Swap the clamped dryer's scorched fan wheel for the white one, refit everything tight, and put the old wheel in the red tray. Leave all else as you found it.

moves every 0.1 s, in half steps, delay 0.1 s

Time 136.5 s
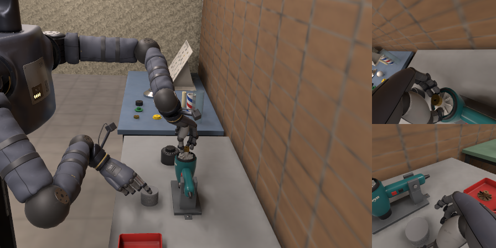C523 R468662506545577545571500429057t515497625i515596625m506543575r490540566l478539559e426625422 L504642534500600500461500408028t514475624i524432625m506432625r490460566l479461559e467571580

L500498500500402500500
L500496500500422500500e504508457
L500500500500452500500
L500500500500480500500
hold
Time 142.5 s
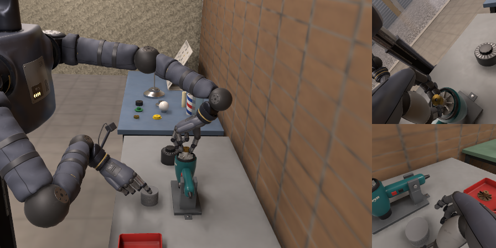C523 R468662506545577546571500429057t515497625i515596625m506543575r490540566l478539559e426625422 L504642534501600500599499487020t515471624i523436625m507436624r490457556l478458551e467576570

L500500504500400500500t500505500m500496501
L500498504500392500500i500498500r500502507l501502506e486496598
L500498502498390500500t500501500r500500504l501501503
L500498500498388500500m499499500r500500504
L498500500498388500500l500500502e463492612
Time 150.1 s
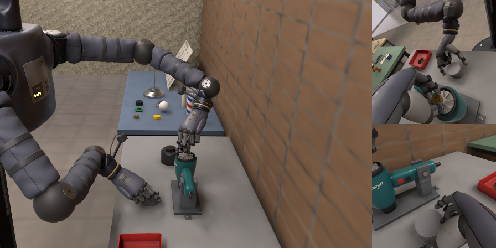C523 R475675513545577545571500429057t515497625i515596625m506543575r490540566l478539559e428629430 L505642534501600499570500572011t519466624i524437625m505443623r490457556l478458551e464576591

L492498501502616502500t498469486i497519493m500507497e522494382
L492498503504616502500
L492496503504606502500t492472486i498520492m500504497
L492496505504592502500t488475488m501502498
L495496506502564502500t485479490i499515495m501498500
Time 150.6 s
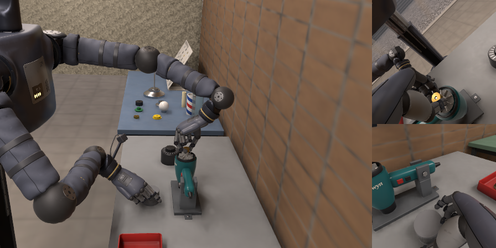C523 R475675513545577546571500429057t515497625i515596625m506544575r490540566l478539559e427628431 L505642533500600499598500481005t528462622i522436625m505448622r490457556l478458551e467575568

L495496506502530500500t483481491m501496501
Lt480482492m501494502
Lt479483492i499519493
Ri500499500 Lt482484493
Rt500509500i500490500 Lt494493498i500509498m500497501
Rt500511500i500487500 Lt500499500i499500500m500499500
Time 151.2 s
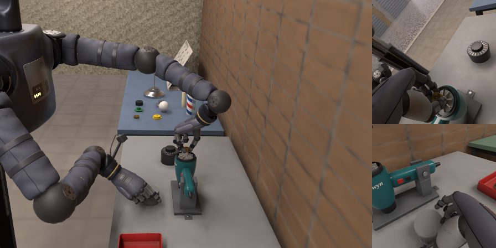C523 R475675513545577546571500429056t515498625i515595625m506543575r490540566l478539559e427628431 L505642533500600499593499462004t529461622i523435625m505450621r490457556l478458551e467575567

Rt500511500i500488500 L497496508502496500500t500501500i499498500m500498500
Rt500510500i500489500 L497496508502490500500t499502500i499497500m500496501
Rt500510500i500495500 L499496510502472502500t498504500i500496500m500494501e501498508
Rt500498500i500499500 L499496508502450502500t493511501i500492500m500484503r500502502l500501501
Rt500504499i500493499m500500499r500500499l501500499 L499498508502424500500t488523502i501485500m501469504r500501504l501503503
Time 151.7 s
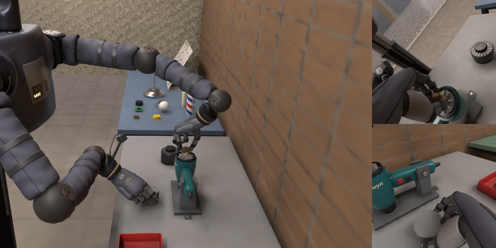C523 R475675513545577546571500429036t515511625i515581625m506544575r490540566l478539559e427629431 L505642533500600499597500476012t530466622i522431626m505447621r490457556l478459551e467575568

Rt500511499i501485498m500500497r500500497l501500497 L497500508502404500500t489527502i501479500m502461502r500502507l501502505
Rt501517498i502483497 L499500506500392502500t492527501i501475500m501468501l500501503e488500593
Ri502485498m500500497r500500497l501500497 L498500502500388502500t496523500i500480499m500479500r499500504l500500502
R500484500t501520498i501483498m500500497r500500497 L498498500500388500500t497514500i500490499m500491501r500500502l500500502
R500462500i501482497m500500497r500500497l501501498 L496498500500388500500i500498499r500500502e462492618
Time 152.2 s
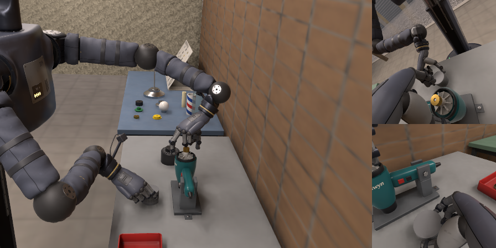C523 R475674513545577546571500430035t515511624i516578625m506544571r490540562l479539556e428628431 L505642534501600501579499562090t517505625i523399625m506400625r490459563l478461556e464576593

R500438500t501519498m501500497r500500497l500500498 L498498502498388500500i500501500l501500502
R500426498m501500497r500500497l500500498e522480494 L498498502498388500500r500501501e456474594
R500440498 L498498500498400500500r500501501l500500502
R500472498m500500497r499501498l500501498 L496498498498420500500
L496484500498442500500l500500501e482458528
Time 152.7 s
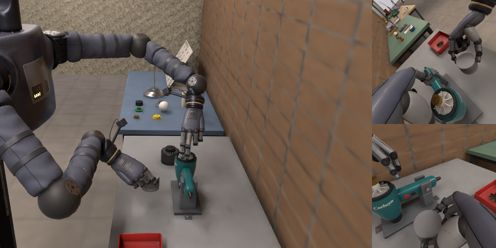C523 R475660513545577545571500429035t515511624i515578625m507544566r491540558l479539553e431625429 L505642535500600501495499600093t515507624i523399625m506399625r490460566l479461559e454569614

Re500500500 L498458504498460500500e484446519
Rm500501498r500501499l500501499 L494450523500466500500
L484462548500464500500
L480476572500462500500
Rr500502499l500501500 L476494590500462502500
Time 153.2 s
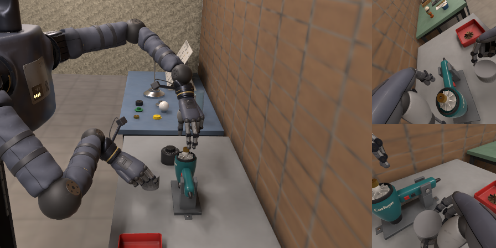C523 R475660513545577546571500429035t515511624i515578625m507545563r490541557l478541551e431625429 L502633541501600500458500591093t515507624i523399625m506399625r490460566l479461560e445557624

L472504597500462502500e428502568
L472506597500462500500e422526569
L474506595502462500500e419530563
L476510592502462500500
L477520584500462500500
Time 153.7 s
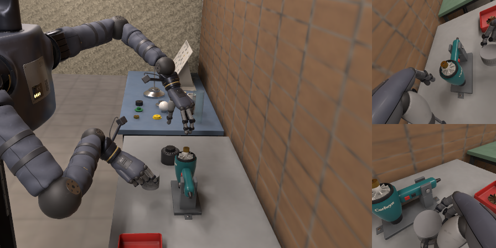C523 R475660513545577546571500429035t515511624i515578625m507545563r490543556l478542551e431625429 L495634567500600500429500570093t515507624i523399625m506399625r490460566l479461560e424561640

L480530574500462502500
L483544560500462502500
L486554547500462500500
L491562535500462500500
L494566525502464500500
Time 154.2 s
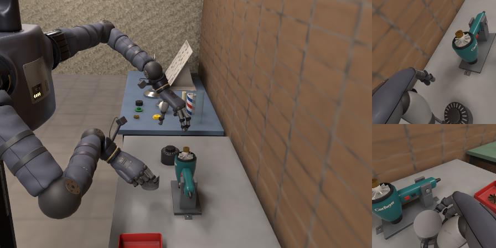C523 R475660513545577545571500429035t515511624i515578625m507545563r490543556l478542551e431625429 L490644583500600499409500541093t515507624i523399625m506399625r490460566l479461560e414568645

L497560514502472500500
L500546504500480500500
L500528500500488500500
hold
hold
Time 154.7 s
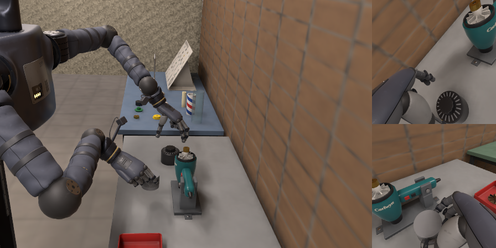C523 R475660513545577545571500429035t515511624i515578625m507545563r490543556l478542551e431625429 L490657586500600500403500523093t515507624i523399625m506399625r490460566l479461560e417571644

L500498500
hold
R500494500
R500470500
R500442500e518482500
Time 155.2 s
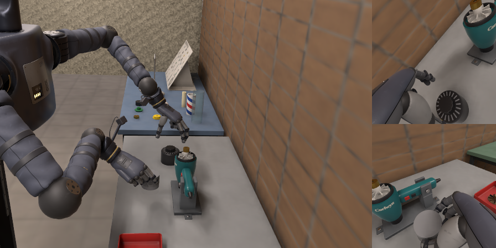C523 R475657513545577545571500429035t515511624i515578625m507545563r490543556l478542551e432624429 L490657586500600500403500523093t515507624i523399625m506399625r490460566l479461560e417571644

R500416500e526474504
R502400502e531470509
R511396507e538466517
R523402516500498500500e540462527
R547420532e541464539
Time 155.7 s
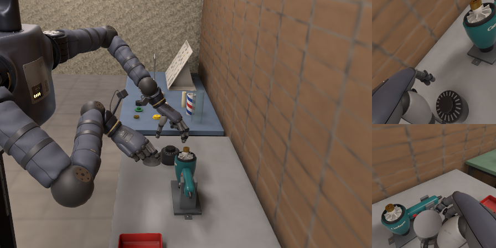C523 R477632514545577546571500430035t515511624i515578625m507545563r490543556l478542551e440616433 L490657586500600500403500523093t515507624i523399625m506399625r490460566l479461560e417571644

R568442544e538466547
R581468553e532470551
R587490557500498500500e524476552
R585508557e516484551
R574526548e510492545
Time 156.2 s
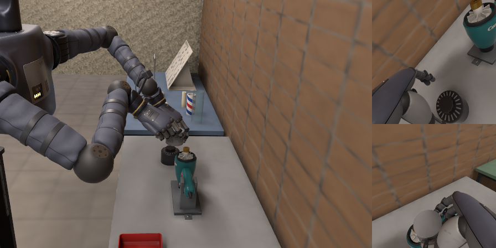C523 R498625528544577546572500431035t515511624i515578625m507545563r490543556l478542551e448609447 L490657586500600500403500523093t515507624i523399625m506399625r490460566l479461560e417571644

R545546528e498508524
R515560509e488522505
R500554500e486524497
R498538496e490516495
R498520498
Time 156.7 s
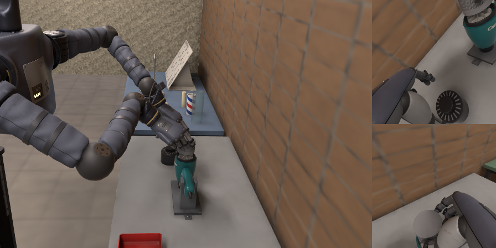C523 R503637532544577546572500431035t515511624i515578625m507545563r490543556l478542551e446612450 L490656586500600500403500523093t515507624i523399625m506399625r490460566l479461560e417571644

hold
hold
R500500500
Rt501522497i503478496 L500506500
R498508500t501526495i503474494 L500532500
